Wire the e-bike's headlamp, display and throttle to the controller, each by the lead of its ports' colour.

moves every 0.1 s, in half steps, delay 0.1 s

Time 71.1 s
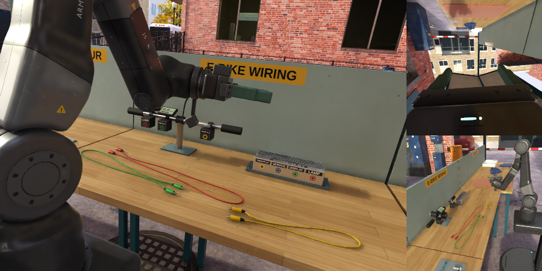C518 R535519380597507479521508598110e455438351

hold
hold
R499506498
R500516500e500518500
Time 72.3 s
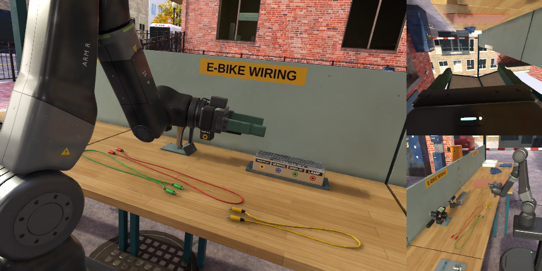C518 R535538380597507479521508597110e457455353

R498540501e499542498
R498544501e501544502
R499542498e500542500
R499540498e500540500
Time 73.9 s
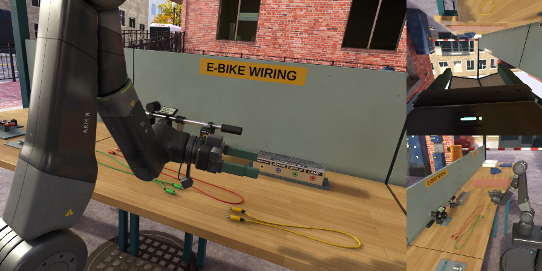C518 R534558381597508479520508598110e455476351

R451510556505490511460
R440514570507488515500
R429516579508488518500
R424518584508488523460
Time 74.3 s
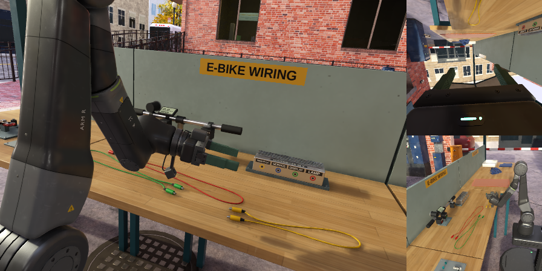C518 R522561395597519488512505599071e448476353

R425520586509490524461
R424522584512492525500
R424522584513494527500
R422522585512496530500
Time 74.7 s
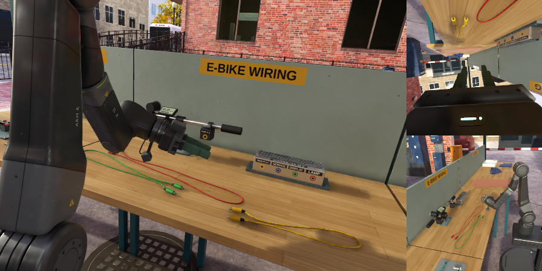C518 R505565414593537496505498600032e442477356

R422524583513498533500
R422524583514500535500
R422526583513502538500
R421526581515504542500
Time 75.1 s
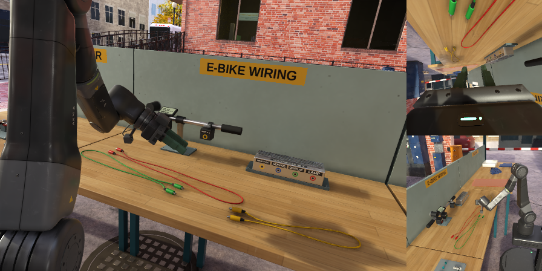C518 R488571432580560500507490599032e438478362

R419526582514504544500
R419526582515504546500
R418528580514506549500
R419526577514506549500
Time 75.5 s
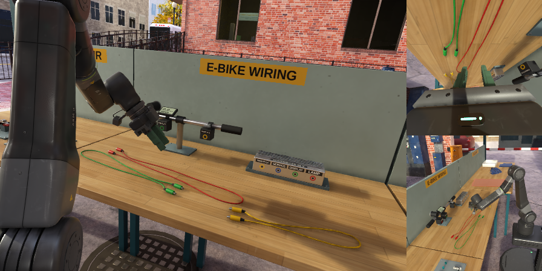C518 R471577450556583505515484597032e435481369

R421526576514506549500
R422526574513506551500
R424524573513508551500
R426524569512508550500
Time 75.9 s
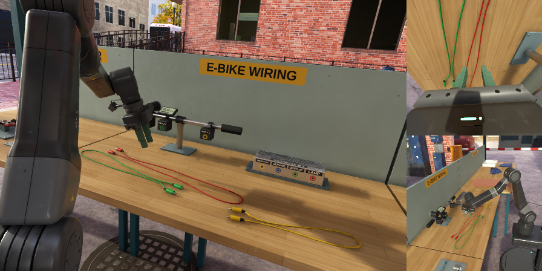C518 R453582466523597512527482595032e434485377

R429524566512506550500
R433522564513506551500
R436522561513508551500
R437522560510510550500
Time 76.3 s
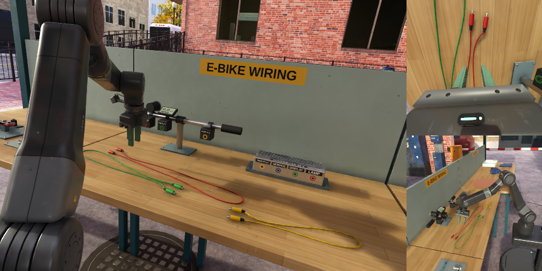C518 R438587481488597520538486592032e435490386

R439522555510510550500
R445520552510510550500
R452518544509510544500
R461516536507510539500
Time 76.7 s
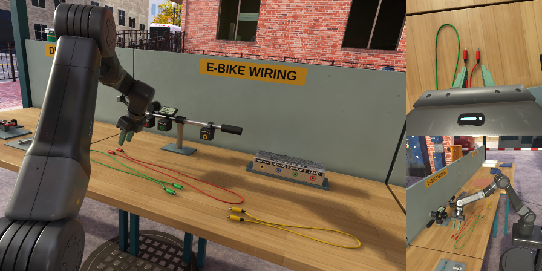C518 R425592493457586528548495588032e438496395

R474512525505508529500
R486508513504506518500
R494504505502504510500
hold
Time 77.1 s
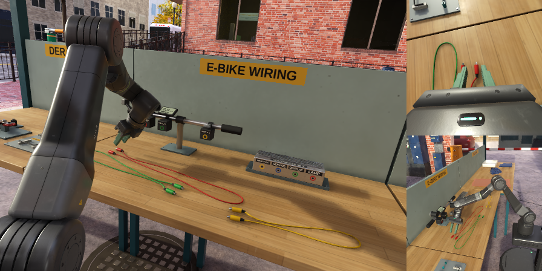C518 R421594497446578533552500585032e440499399

hold
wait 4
R500496496
hold
hold
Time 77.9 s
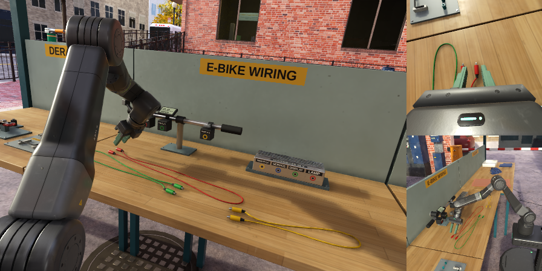C518 R421594497446577533552500585032e440499399

R501498497
hold
R501500497
R504510500500502500500
R506522504500504500500
R503532507
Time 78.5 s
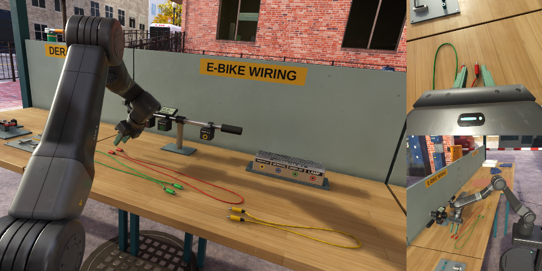C518 R422595497446578533553500585032e440500400

R496534506500502500500
R494526505
R495516503
R498508501
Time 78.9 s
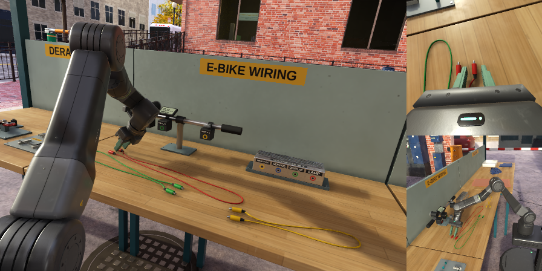C518 R421602499447578534554500584032e440502403

hold
hold
hold
R499498498500500500468
hold
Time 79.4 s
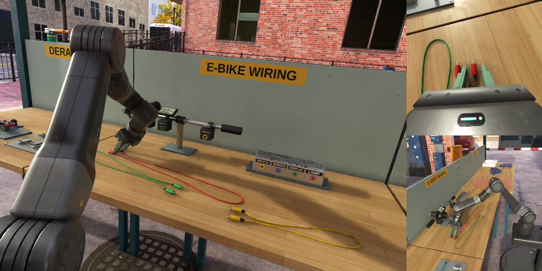C518 R421603499447578534554500584032e440503403

hold
hold
hold
hold
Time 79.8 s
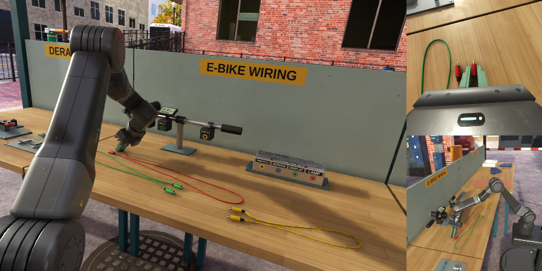C518 R421603499447578534554500584012e440503403

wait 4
R505476496500502500500
R510454493500506500500
R525434486500510500500
R542428481500512500500
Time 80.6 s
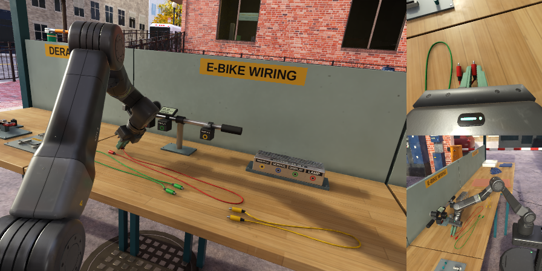C518 R422597499448578535557500582012e440498398

R568442471500516500500
R589466463500520500500
R602486459500522500500
R604496458500522500500
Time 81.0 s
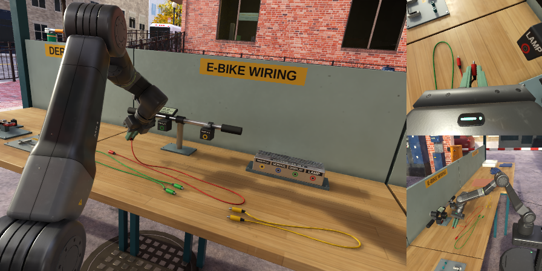C518 R440586491454578543568500573012e446491389

R603500456500522500500
R602500459500524500500
R602498459499524498500
R604498458499522498500
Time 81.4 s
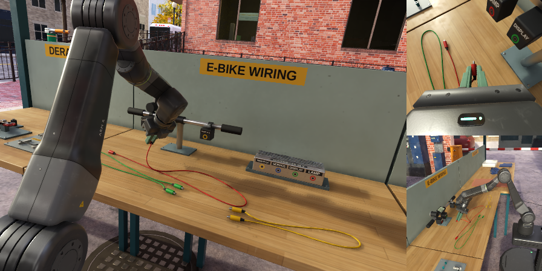C518 R460587484460577550579501562012e454488382

R603498456500522500500
R603500456500522500500
R604500458499522498500
R604500458499522498500
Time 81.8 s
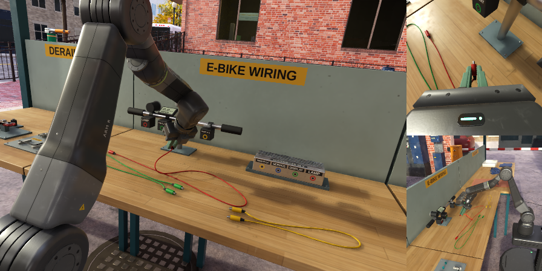C518 R482586475469577555588500548012e461486377

R603500456500522500500
R603498456500522500500
R602498459500524500500
R602500459499524498500
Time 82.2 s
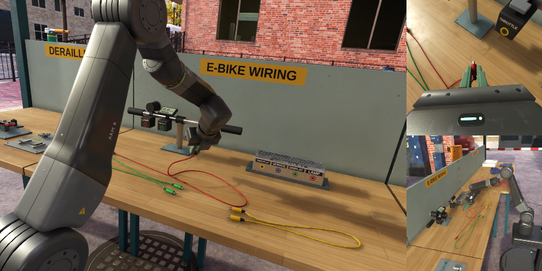C518 R505586466479578559594501533012e468486373

R603500456499522498500
R603498456502522499500
R603498456502522499500
R601500457499522498500
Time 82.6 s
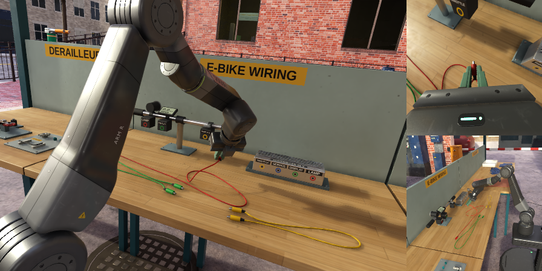C518 R527587457489577563599500517012e476488370

R601500457499524498500
R604498458500524500500
R603498456500522500500
R603500456500522500500
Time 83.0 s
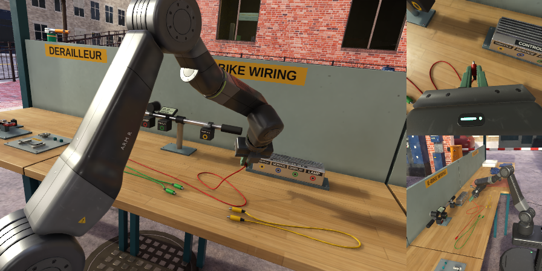C518 R550587448500578563600501500012e485491368

R601498457499524498500
R601498455499524498500
R601498455502522499500
R602502459502522499500
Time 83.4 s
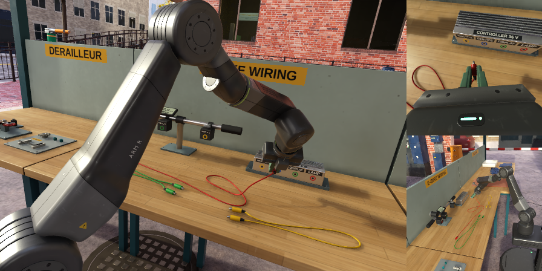C518 R572587438510578562599500483012e494495366

R598510470499524498500
R589520487499522498500
R564534514500518500500
R537540536500512500500
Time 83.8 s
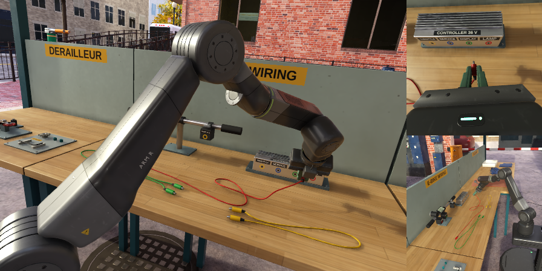C518 R593591434520578560595500468012e504504368

R517528541501506497500
R509512529501504497500
R505500515
R499498507
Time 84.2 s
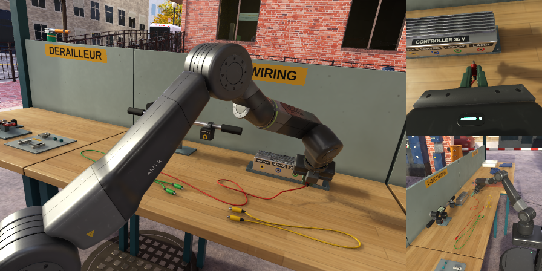C518 R597596441523578559593500463012e507508373

hold
R498498501
hold
hold
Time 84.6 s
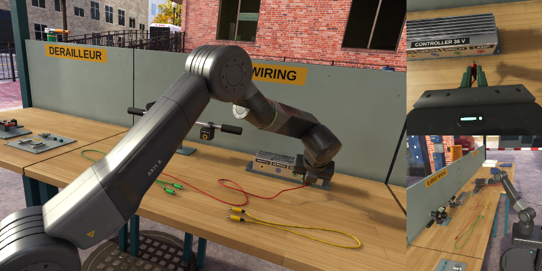C518 R597596442523577559593500463012e507509373

hold
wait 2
R494498501
hold
hold
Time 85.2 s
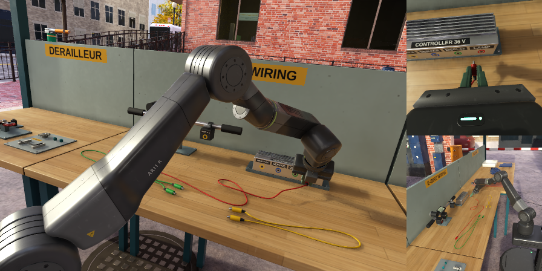C518 R597596442523577559593500463012e506508373

hold
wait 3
R506496489
R515496480500502500500
R516496477
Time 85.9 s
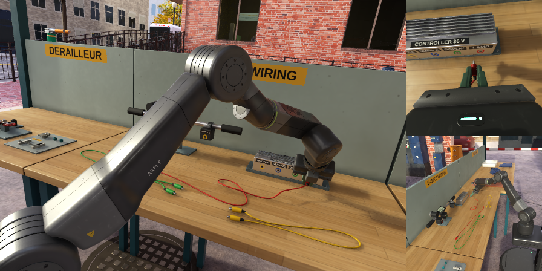C518 R599596440524577559593500463012e507509372

R510498484500502500500
R504498489500502500500
R502498495
hold
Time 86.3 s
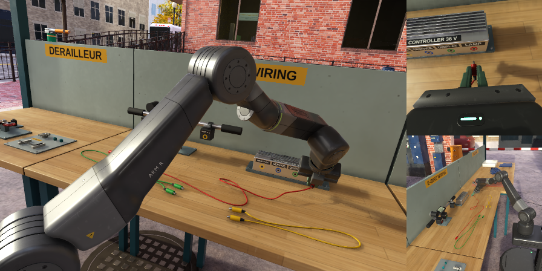C518 R600596438524578558592500462012e508509371

hold
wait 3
R504498514496502502500
R513500529493502503500
R514500535
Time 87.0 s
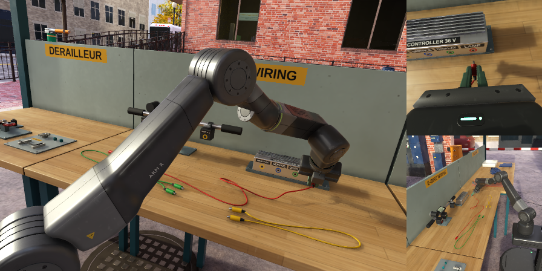C518 R603596442523580556592501461012e509512374

R511498528497500499500
R507496521
R506496517
R505498515
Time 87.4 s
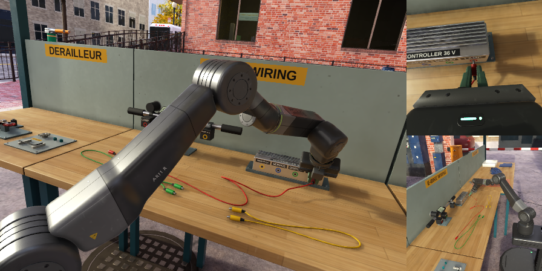C518 R604596446523580555592500461012e511515377

R507498519
R507498521
R509498524
hold
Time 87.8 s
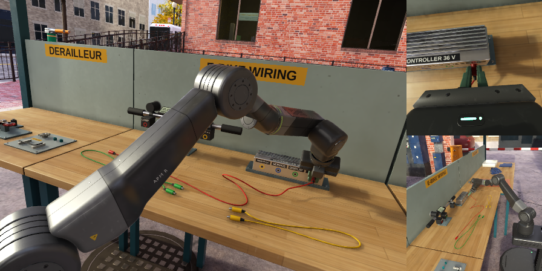C518 R605596447522582554592500461012e512518379

R507498519
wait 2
R503498505
R498498496
R497498495
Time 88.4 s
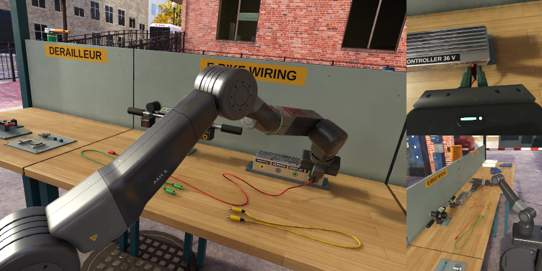C518 R605596447523581554592500461012e511517378

hold
hold
hold
hold
R497496495
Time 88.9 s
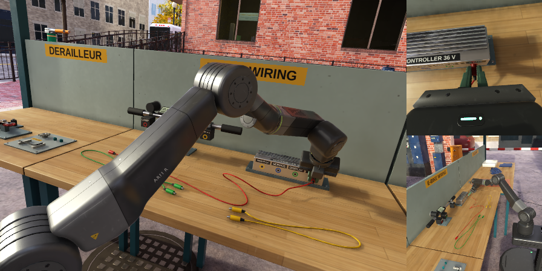C518 R605596447523580555592500461012e511516378

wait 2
R497496493500500500521
hold
R497496493498500501500
hold
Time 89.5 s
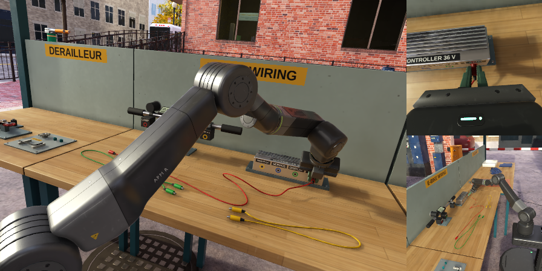C518 R605596447523580555592500461012e511516378

hold
hold
hold
hold
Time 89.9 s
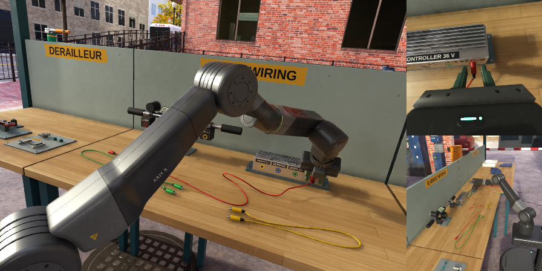C518 R605596446523580555592500461033e511516377

hold
hold
R497498503
hold
hold
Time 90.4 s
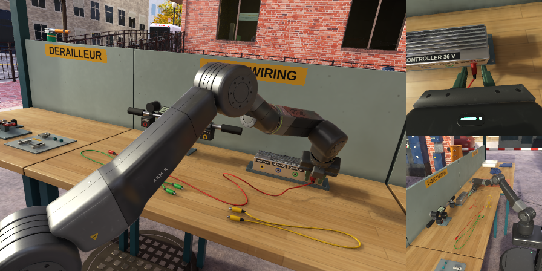C518 R605596447523580555592500461033e511516378

hold
R491484485
R482468471
R461454463502496499500
R436454468500490500500
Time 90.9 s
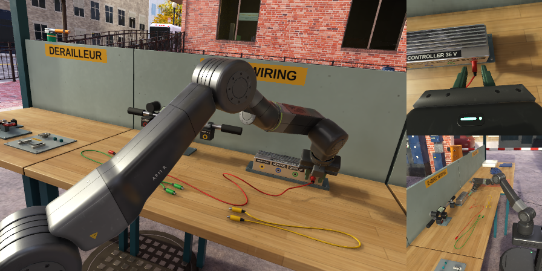C518 R602592443523580555592500461033e507510374

R412466490500482500500
R395484516500478500500
R388496530500476500500
R389498532500474500500
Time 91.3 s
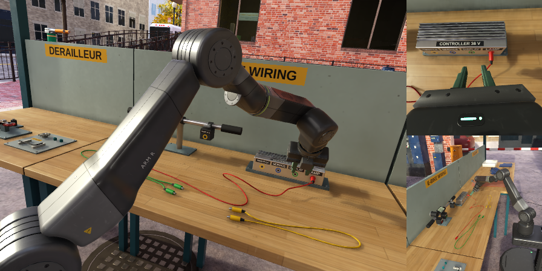C518 R580587444515580558597500476033e496499371

R389498532500474500500
R389498532501474502500
R387498533501474502500
R388500530500476500500
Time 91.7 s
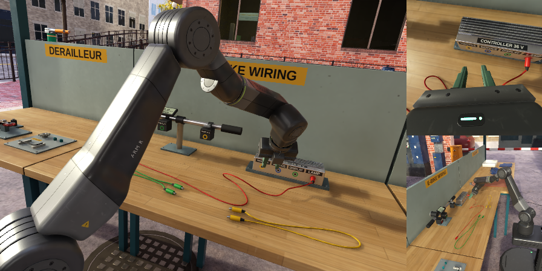C518 R557587451503580560600500495033e486493371

R388498530500476500500
R389496532500474500500
R389498532501474502500
R388498530501474502500
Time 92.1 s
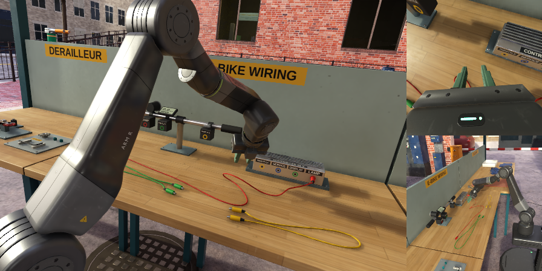C518 R533587458492580560599500513033e477489372

R390500529500476500500
R390498529500476500500
R390498529501474502500
R390498529503474501500
